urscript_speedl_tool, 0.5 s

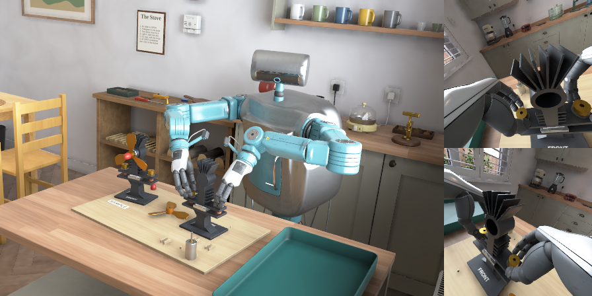R -58 579 1423, 40 91 -12, -31 1 -95, 28, tips 15 25 124, 22 69 125, 4 68 125. L 36 577 1353, -34 94 8, 23 0 97, 28, tips 15 -25 124, 21 -69 125, 4 -68 125. Base. Camera 707, 2 29 96, 100 -7 0

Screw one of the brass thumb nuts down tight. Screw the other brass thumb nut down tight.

speedl(in_tool([0.003, 0.001, -0.001, 0.15, 0.02, -0.36]), a=5) # right
rq_move(204) # right
set_thumb([0.000, 0.009, 0.000]) # right
set_index([-0.002, -0.009, 0.000]) # right
set_middle([0.000, -0.009, 0.000]) # right
speedl(in_tool([0.000, 0.001, 0.000, 0.12, -0.01, -0.30]), a=5) # left
rq_move(202) # left
set_thumb([0.001, -0.002, 0.000]) # left
set_index([0.000, 0.013, 0.000]) # left
set_middle([0.000, 0.010, 0.000]) # left
set_base([0.000, 0.000, 0.000])
